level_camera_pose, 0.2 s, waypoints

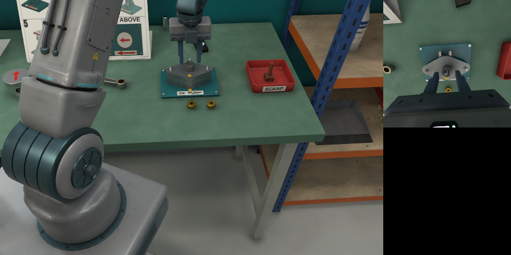R -3 529 783, 0 100 0, 100 0 9, 40. Base. Camera 625, 0 73 69, 100 0 0
R499632446500600500600500509040 B500500500

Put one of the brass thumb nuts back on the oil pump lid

R499626440500600500598500521042
